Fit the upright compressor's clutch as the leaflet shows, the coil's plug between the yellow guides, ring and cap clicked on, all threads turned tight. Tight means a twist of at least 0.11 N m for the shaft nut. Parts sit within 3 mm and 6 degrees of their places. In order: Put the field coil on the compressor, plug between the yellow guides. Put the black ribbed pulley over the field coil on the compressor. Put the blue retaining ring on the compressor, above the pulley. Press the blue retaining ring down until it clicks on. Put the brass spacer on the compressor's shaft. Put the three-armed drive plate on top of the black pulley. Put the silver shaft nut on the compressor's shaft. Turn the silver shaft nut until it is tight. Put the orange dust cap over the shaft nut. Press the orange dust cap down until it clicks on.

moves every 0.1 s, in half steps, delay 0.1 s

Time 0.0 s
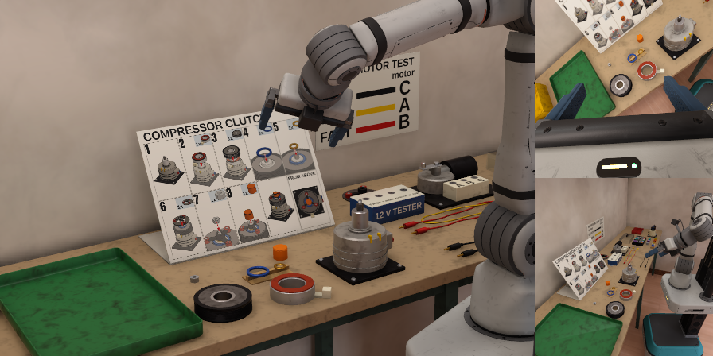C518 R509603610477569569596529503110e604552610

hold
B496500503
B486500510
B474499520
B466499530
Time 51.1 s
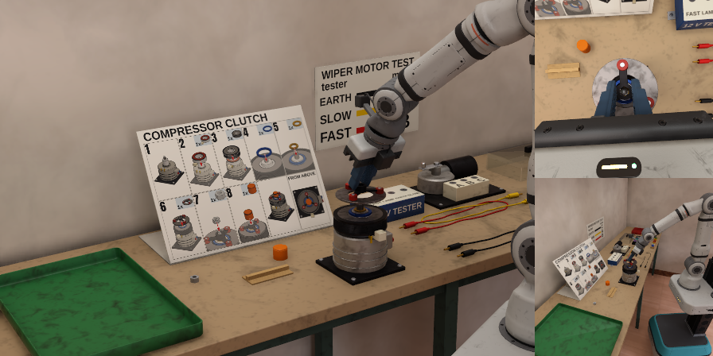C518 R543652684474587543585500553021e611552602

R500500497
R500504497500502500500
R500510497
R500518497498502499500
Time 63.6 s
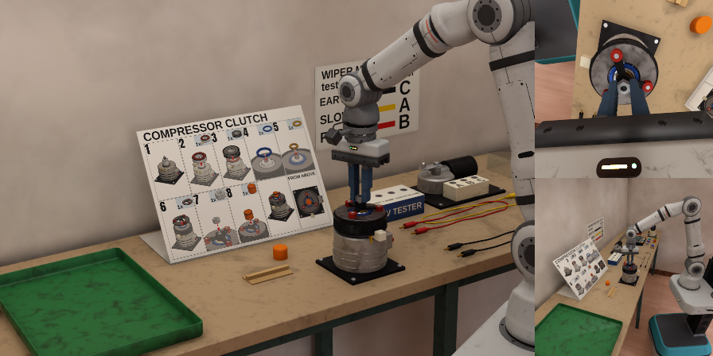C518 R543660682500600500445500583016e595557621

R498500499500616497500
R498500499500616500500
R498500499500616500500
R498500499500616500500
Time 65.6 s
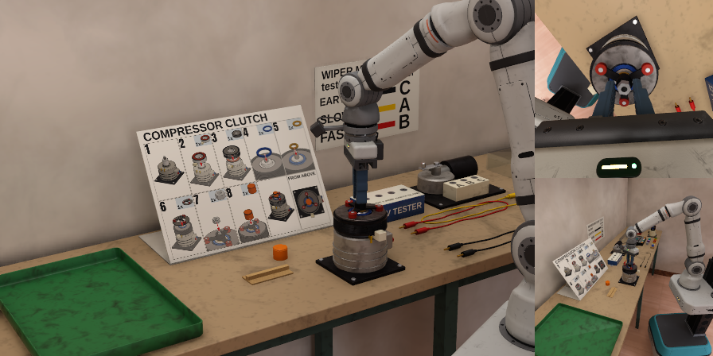C518 R543660682500600500468500595024e595556621

R501500498500378500500
R500500500499378502500
R500500500499378502500
R500498500500380500500
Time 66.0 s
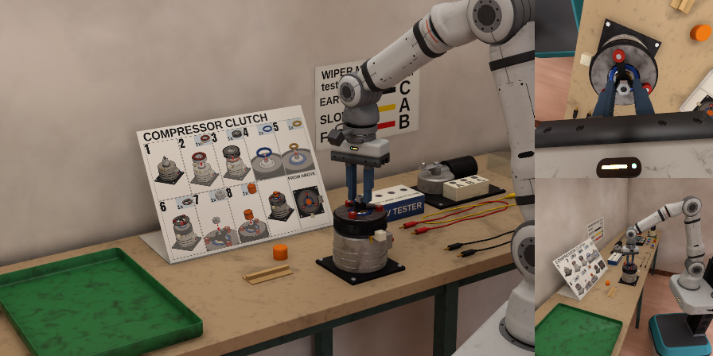C518 R543660682500600500407500536024e595557621

R500498500500380500500
R500500500500378500500
R500500500499378502500
R500500500499378502500
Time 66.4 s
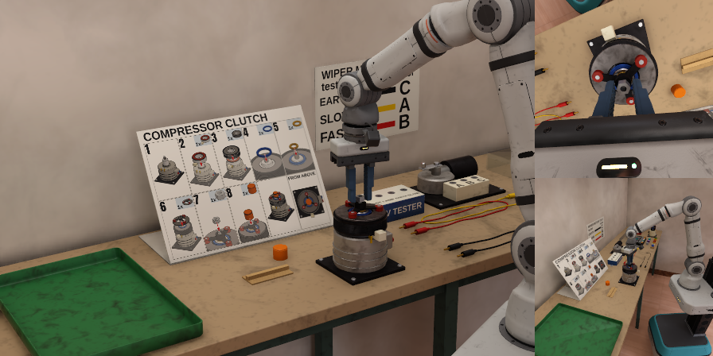C518 R543660682500600500412500452024e595557621

R500500500500378500500
R500500500502378501500
R500500500500380503500
R500500500499380502500
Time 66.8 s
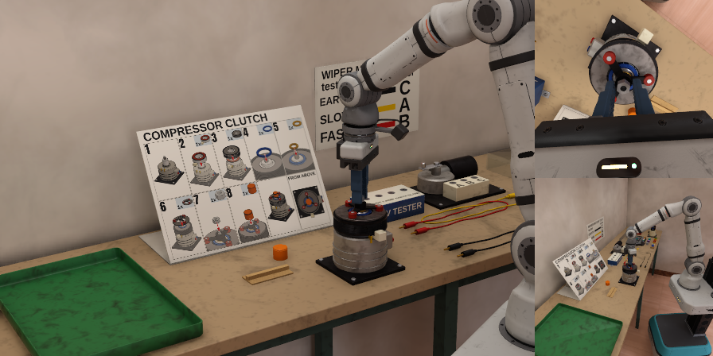C518 R543660682499600500480500402024e595556621

R500500500500378500500
R500500500500378500500
R501498498502378501500
R500500500502378501500
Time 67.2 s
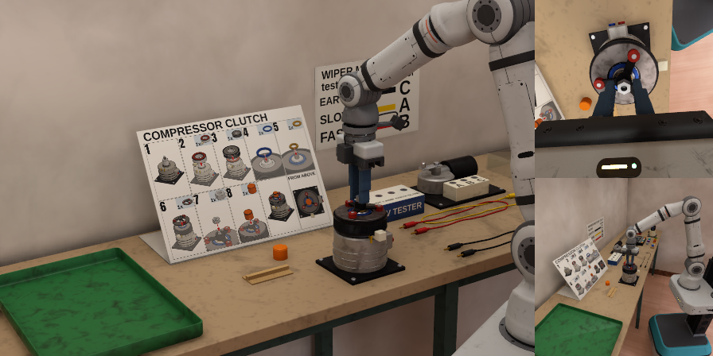C518 R543660682500600500562500422024e595557621

R500500500500378500500
R500500500500388500500
R500500500500428500500
R501498498500472500500
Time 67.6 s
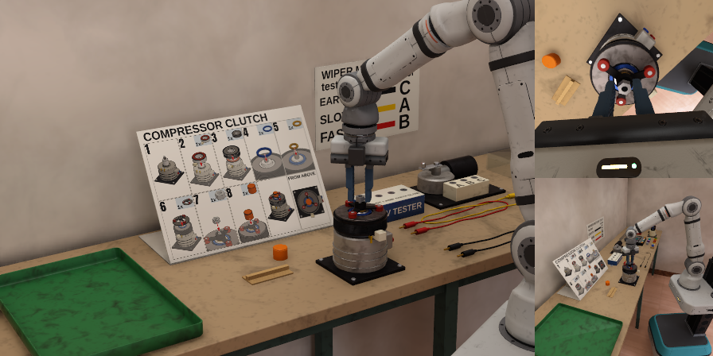C518 R543660682500600500599500486024e595557621

hold
hold
R500500500500500500476
hold
hold
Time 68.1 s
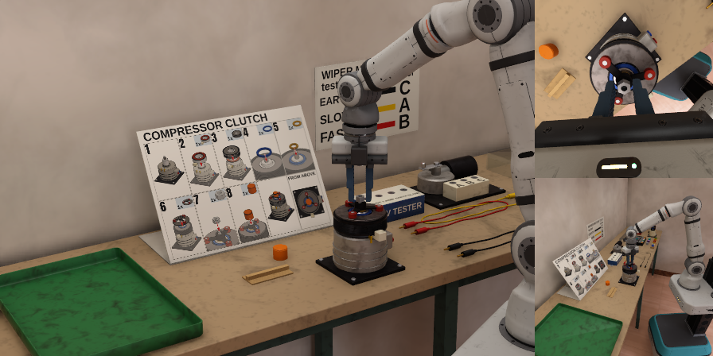C518 R543660682500600500599500486017e595556621

hold
R499500502500508500500
R499500502500548500500
R499500502500592500500
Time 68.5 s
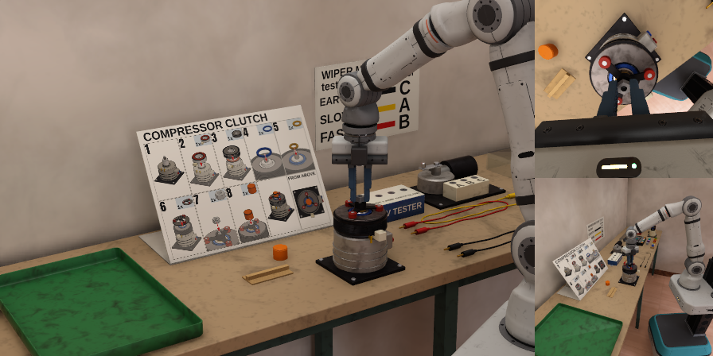C518 R543660682500600500598500481016e595557621

R500500500500616500500
R500500500500622500500
R500500500500624500500
R500500500501622498500
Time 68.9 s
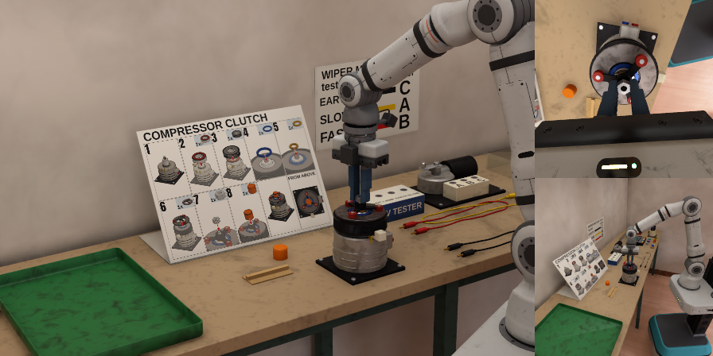C518 R543660682500600500544500410016e595556621

R500500500500622497500
R500500500498622499500
R500500500500622500500
R500500500500620500500
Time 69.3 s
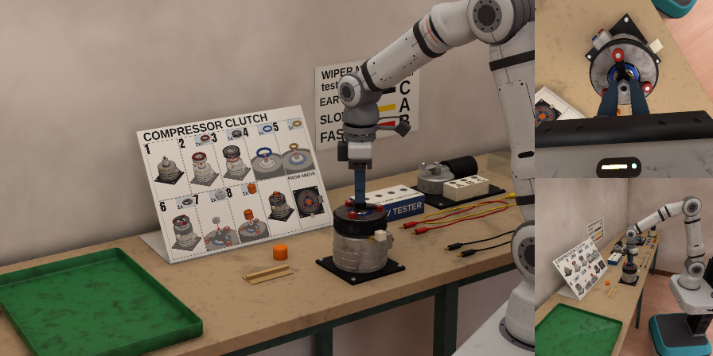C518 R543660682500600500469500405016e595556621

R500500500498620499500
R500500500498622499500
R498500499498622499500
R498500499500622500500
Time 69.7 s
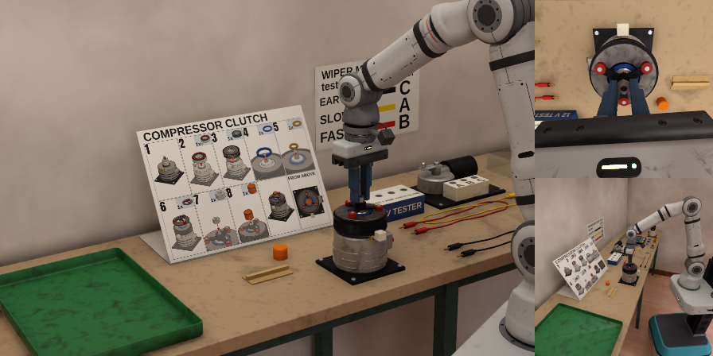C518 R543660682500600500407500462016e595557621

R498500499500620500500
R498500499498620499500
R498500499498622499500
R498500499498622499500
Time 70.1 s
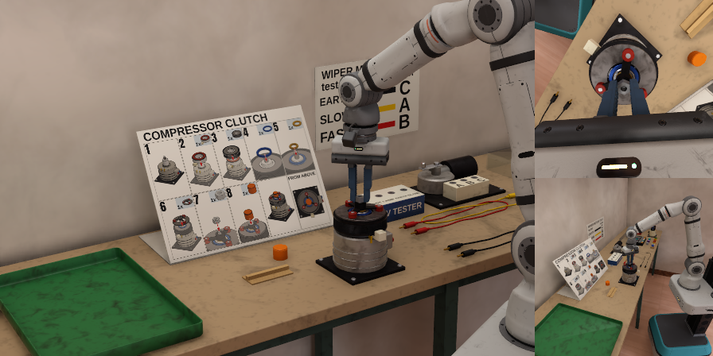C518 R543660682500600500417500556016e595557621

R498500499500622500500
R498500499500622497500
R498500499498622499500
R498500499500620500500
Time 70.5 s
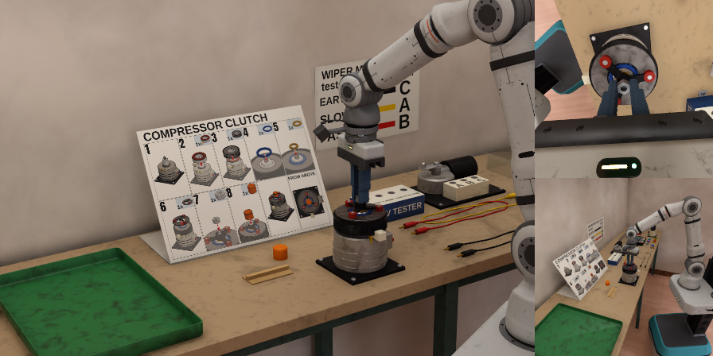C518 R543660682500600500489500599016e595556621

R498500499500620500500
R497500500500614500500
R497500500500574500500
R497500500500530500500
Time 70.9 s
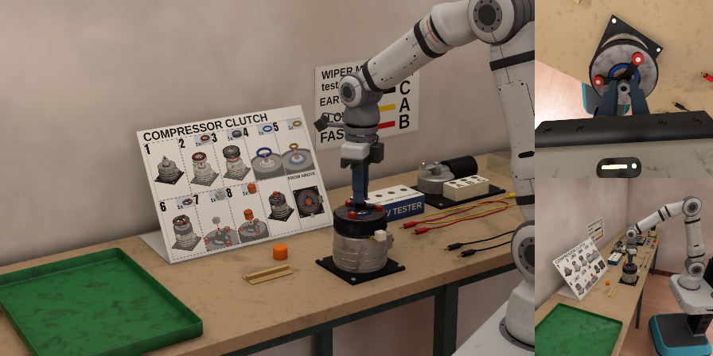C518 R543660682500600500559500581016e595556621

hold
hold
R497500500500498500510
R497500500500498500508
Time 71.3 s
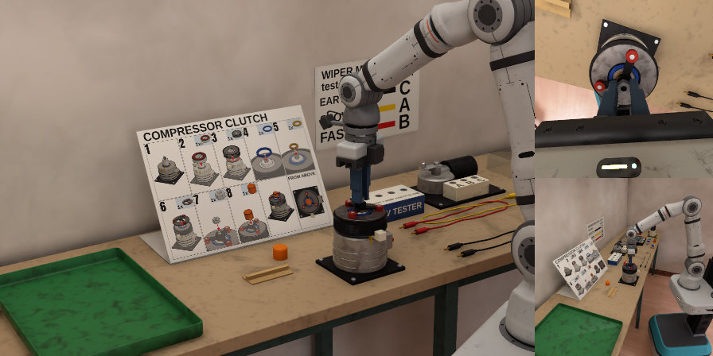C518 R543660682500600500561500579016e595556621

hold
hold
R503498500500492500500
R501500498500452500500
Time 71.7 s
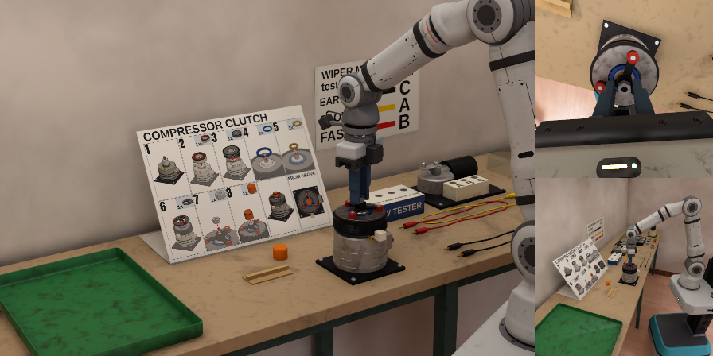C518 R543660682500600500557500582024e595556621

R500500500500408500500
R500500500500384500500
R500500500500378500500
R500500500499378502500
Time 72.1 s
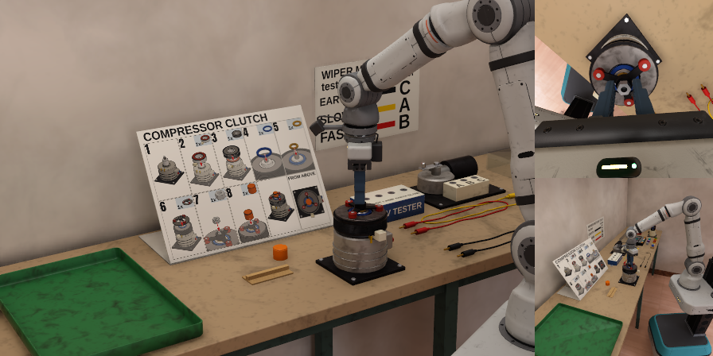C518 R543660682500600500489500599024e595557621

R500500500499378502500
R500498500500378500500
R500498500500378500500
R500500500500378500500
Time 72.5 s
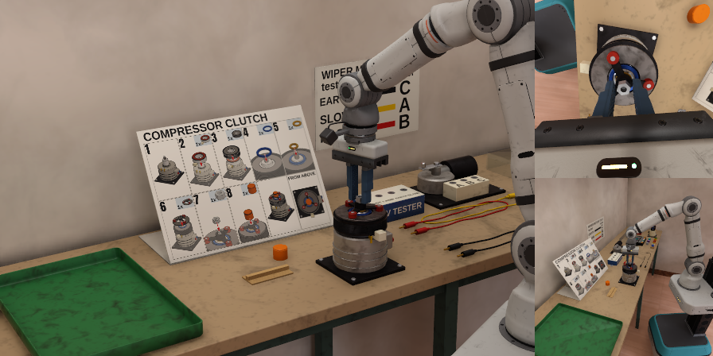C518 R543660682500600500417500555024e595557621

R502500501499380502500
R501500498499380502500
R500500500499378502500
R500500500500378500500
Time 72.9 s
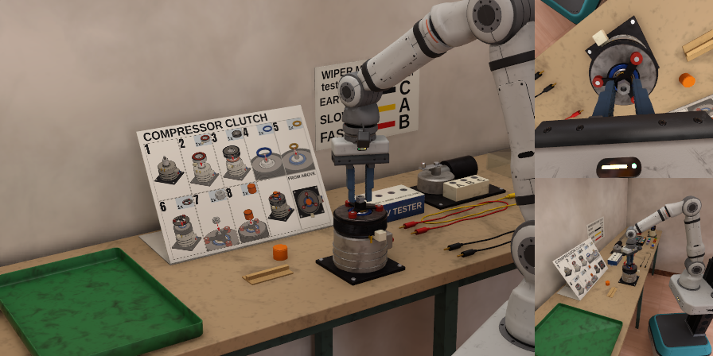C518 R543660682500600499404500472024e595557621

R500500500502378501500
R500500500502378501500
R500500500500378500500
R500498500500380500500
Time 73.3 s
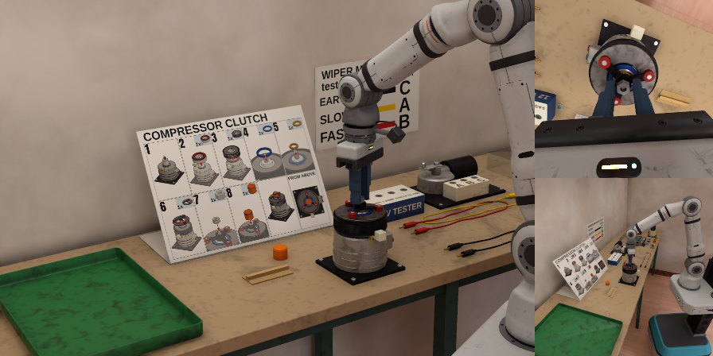C518 R543660682500600500470500404024e595557621

R500498500499380502500
R501500498499378502500
R500500500500378500500
R500500500500378500500
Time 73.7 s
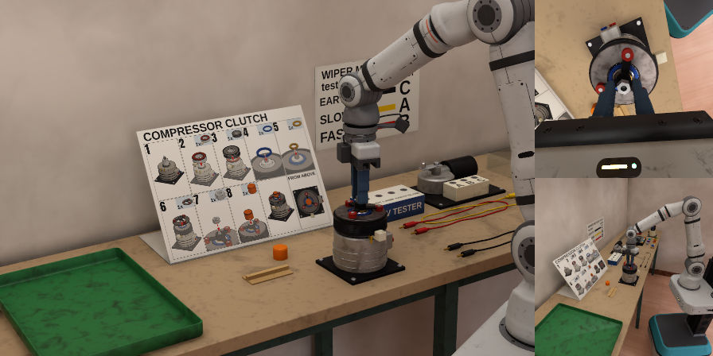C518 R543660682500600500544500410024e595557621

R500500500502378501500
R500500500500378503500
R500500500500386500500
R500498500500428500500
